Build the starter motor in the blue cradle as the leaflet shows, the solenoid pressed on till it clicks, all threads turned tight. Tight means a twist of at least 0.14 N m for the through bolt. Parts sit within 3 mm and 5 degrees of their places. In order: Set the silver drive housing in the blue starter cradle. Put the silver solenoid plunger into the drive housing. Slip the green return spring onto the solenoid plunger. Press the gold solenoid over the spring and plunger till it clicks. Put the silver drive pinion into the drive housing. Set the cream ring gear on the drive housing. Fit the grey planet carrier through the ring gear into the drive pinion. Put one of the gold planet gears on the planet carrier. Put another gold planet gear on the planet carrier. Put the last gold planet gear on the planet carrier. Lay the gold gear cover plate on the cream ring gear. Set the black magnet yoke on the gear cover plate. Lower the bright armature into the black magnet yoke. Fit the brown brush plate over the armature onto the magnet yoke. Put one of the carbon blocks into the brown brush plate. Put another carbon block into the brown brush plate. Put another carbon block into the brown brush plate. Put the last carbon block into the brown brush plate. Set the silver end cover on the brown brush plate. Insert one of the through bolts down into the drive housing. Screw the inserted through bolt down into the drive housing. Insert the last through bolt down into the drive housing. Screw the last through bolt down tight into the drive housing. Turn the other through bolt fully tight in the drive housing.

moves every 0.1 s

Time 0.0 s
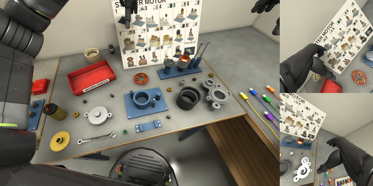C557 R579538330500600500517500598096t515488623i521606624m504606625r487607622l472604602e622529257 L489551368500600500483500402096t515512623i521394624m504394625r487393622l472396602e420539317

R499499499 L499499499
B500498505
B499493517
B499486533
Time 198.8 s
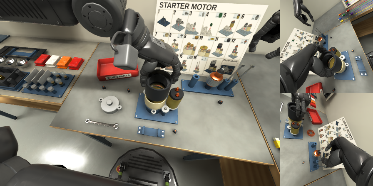C557 R583554319500600500428500570014t515527624i515568625m507544574r490540566l479539560e631537239 L511569305501600500402501480073t515498625i524409626m507409625r489458556l478458551e408515303

hold
hold
L499497499
hold
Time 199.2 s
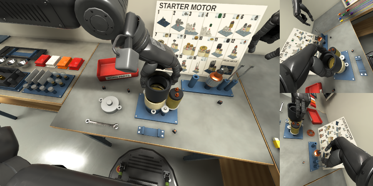C557 R583555319500600500428500570014t515527624i515568625m507544574r490540566l479539560e631537239 L511569305500600500402500480073t515498625i524409626m507409625r489458556l478458551e408516304

L498500500500501499500
L498503501
L498504501
L499503500500500499500
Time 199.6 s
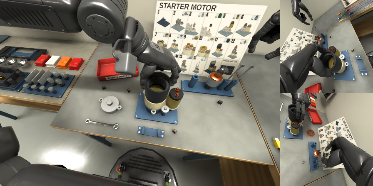C557 R583555319500600500428500570014t515527624i515568625m507544574r490540566l479539560e631537239 L511572305501600500402501481073t515498625i524409626m507409625r489458556l478458551e408517304

L499503499
L499503499
hold
hold
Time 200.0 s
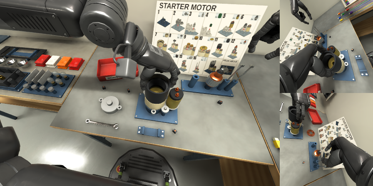C557 R583555319500600500428500570014t515527624i515568625m507544574r490540566l479539560e631537239 L511574305502600500402502481073t515498625i524409626m507409625r489458556l478458551e408518305

Lt502471498r500499500
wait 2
L498499499t501485500i499507500m500508499
Lt499500500i500501500m500501500r500501500
Lt500501500i500499500m500499500
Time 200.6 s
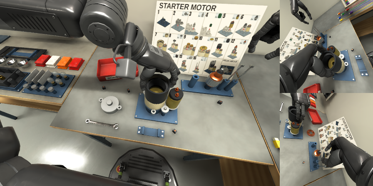C557 R583555319500600500428500570014t515527624i515568625m507544574r490540566l479539560e631537239 L511574305502600500402502481076t515499625i524409626m507408625r490458556l478458551e408519305

Lt500501500i500499500m500498500
L499499499t500501500i500498500m500498500
Lt500502500i500497500m500497500
Lt500509499i500492500m500491500r500501502l501502502
Li500492500r500501506l500501502
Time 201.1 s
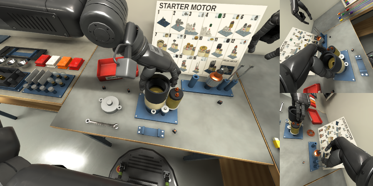C557 R583555319500600500428500570014t515527624i515568625m507544574r490540566l479539560e631537239 L511574305502600500402502481089t515506624i524402626m507402626r490459557l478459552e408518305

Lt500505500r500501506l501502505
Lr500501504l500500504
Lr500500502l500501503
Lr500500502l500500502
L499495499i500499500r500500502l500500502
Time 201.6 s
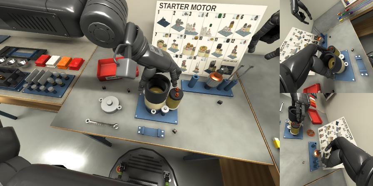C557 R583555319500600500428500570014t515527624i515568625m507544574r490540566l479539560e631537239 L511574305502600500402502481095t515508624i524398626m507398625r490460563l478460557e408519305

L499487499r500500502e500493496
L499481499r500500502
L498479499l501500501
L498484499
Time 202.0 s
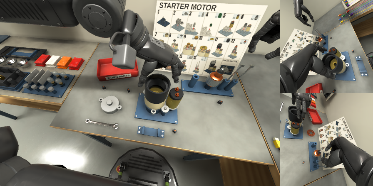C557 R583555319500600500428500570014t515527624i515568625m507544574r490540566l479539560e631537239 L511567305502600500402502481095t515508624i524398626m507398625r490460566l478460559e407516304

L499492499
L499497499l500501501
hold
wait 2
Rt500496501i500505501m499500504
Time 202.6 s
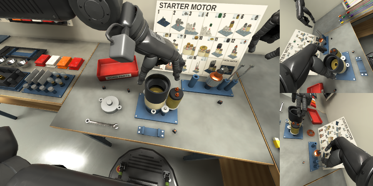C557 R583555319500600500428500570014t515527624i515568625m507544574r490540566l479539560e631537239 L511566305502600500402502481095t515508624i524399626m507398625r490460566l478461560e407515303

Rt500484503i502517503m499505523
Rt500471501i504528501m497528544
Rt500467498i505531497m498551545
Rt500475496i506522496m498553527
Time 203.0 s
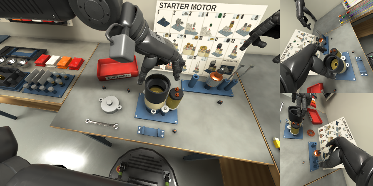C557 R583555319500600500428500570064t515501626i519595627m503566617r490540566l479539560e631537239 L511566305502600500402502481095t515508624i524399626m507398625r490460566l478461560e407515303

Ri505511497m503536507
Rm503519500
hold
hold
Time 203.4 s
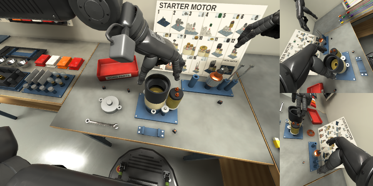C557 R583555319500600500428500570096t515488623i524605624m506605625r490540566l479539560e631537239 L511566305502600500402502481095t515508624i524399626m507398625r490460566l478461560e407515303

hold
hold
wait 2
R496506505500503500500t500509501i500492501m500496500 L489497505500499500500
R492516511501505500500t500515501i500486501m500491500 L479495511500498500500
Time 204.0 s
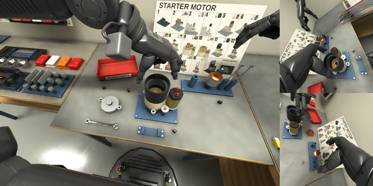C557 R582557320499600500430500572096t515492623i524601625m506604625r490540566l479539560e631537240 L508565307502600500402502480095t515508624i524399626m507398625r490460566l478461560e406516303

R487526519501508500500t500517501i500484501m500487500 L466492519500496500500
R485532523502510501500t500515500i500487500m500488500 L458490523500495500500e467513483
R488532519501509501500t500514500i500487500m500488500 L453489526500495500500e466514480
R492529512501507501500t500512500i500488500m500488500 L452488526500496501500e468515480
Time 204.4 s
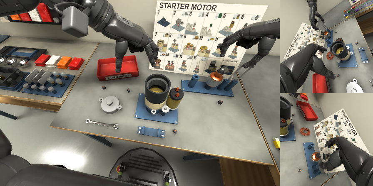C557 R578569328499600501439498579060t515511624i524583625m506589625r490540566l479539560e631540243 L492561317502600500403502474095t515508624i524399626m507398625r490460566l478461560e393522296

R496522506501505500500t500505500i500494500m500488500 L453488526500496501500e474515482
R498518502501503500500t500503500i500496500m500490500 L453488526500495501500e476515482
R500509500t500502500i500498500m500495500 L453489526500495501500e479512482
R500503499t500500501i500499500m501500500 L453489526500495501500
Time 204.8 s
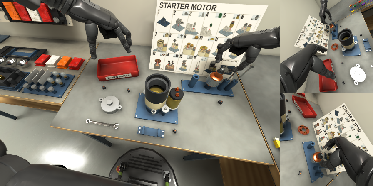C557 R577576330499600502442497582047t515516624i524577625m506578625r490540566l479539560e631542244 L472557328501600500405501468095t515508624i524399626m507398625r490460566l478461560e382528289

Rt501505500i500497500m500499500r500500498l500501499 L453488526500495501500
Rt501500500i500500501m500499500r499500500l500501500 L454488526500495501500
Rt500505500i500498500m500497500r500500499l500500499 L456489525501495501500
Rt500499500i500501500m500499500r500500501l500500501 L460491523501495501500
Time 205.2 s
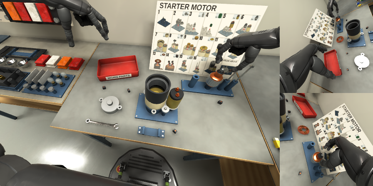C557 R578576330499600502442497582043t515519624i524576626m506577625r490540566l478539559e631542244 L454553339501600500408501461095t515508624i524399626m507398625r490460566l478461560e378532284

L471498516e495502493
Ri500501500 L484505508500498500500
L494506502
hold
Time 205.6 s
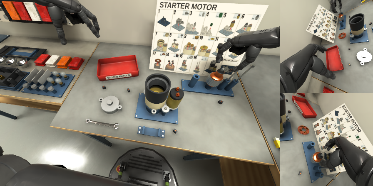C557 R577576330499600502442497582044t515517624i524576625m506577625r490540566l478539560e631542243 L447554342501600500409500459095t515508624i524399626m507398625r490460566l478461560e376533281

hold
hold
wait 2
R499499498 L502498499
hold
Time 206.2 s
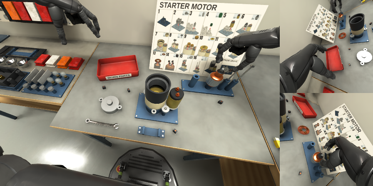C557 R577576329499600502442497582044t515517624i524576625m506577625r490540566l478539560e631542243 L448554342500600500409500459095t515508624i524399626m507398625r490460566l478461560e376533281

hold
hold
R500507500
R500516501501501500500
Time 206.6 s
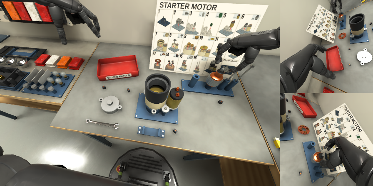C557 R577578330499600502442497582044t515517624i524576625m506577625r490540566l478539560e631542243 L448554342500600500409500459095t515508624i524399626m507398625r490460566l478461560e376533282

R500524501
R500524500
R500519499
R500513498
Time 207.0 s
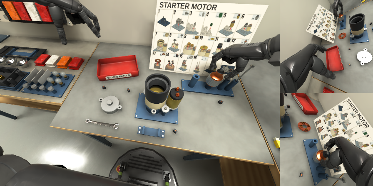C557 R577586330499600503443497582044t515517624i524576625m506577625r490540566l478539560e632545243 L448554342500600500409500459095t515508624i524399626m507398625r490460566l478461560e376533282

R500506499
R500502499
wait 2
Rt500503500i500497500m500497500
Rt500505500i500495500m500495500
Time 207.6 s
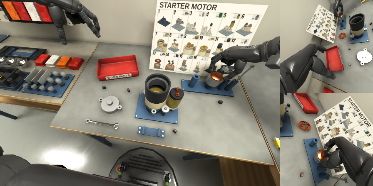C557 R577588330499600503443497582044t515517624i524576625m506577625r490540566l478539560e632546242 L448554342500600500409500459095t515508624i524399626m507398625r490460566l478461560e376533282

Ri500495500
Rt500504500i500495500m500495500
Rt500504500i500495500m500495500
Ri500495500m500495500
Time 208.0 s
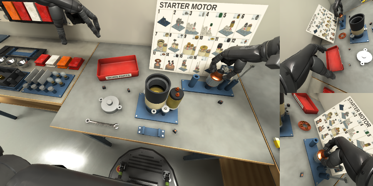C557 R577588330499600503443497582032t515523624i524569625m506570625r490540566l478539560e632546242 L448554342500600500409500459095t515508624i524399626m507398625r490460566l478461560e376533282

Rt500504500i500495500m500495500
Rt500504500i500495500m500495500
Rt500504500i500495500m500495500
Rt500504500i500495500m500495500
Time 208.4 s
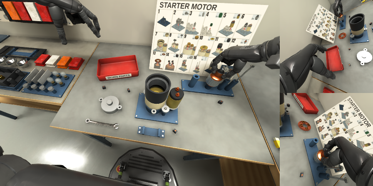C557 R577588330499600503443497582022t515526625i524563626m506563626r490540566l478539560e632546242 L448554342500600500409500459095t515508624i524399626m507398625r490460566l478461560e376533282

Rt500507499i500496499m500497499l501500499
Rt502521493i498490496m499491495r500500497l501500498
Rt504535485i497484493m499485492l501500497
Rt504537483i497482493m499483492r500500497
Rt504537483i497480492m499482492r500500497l501500497
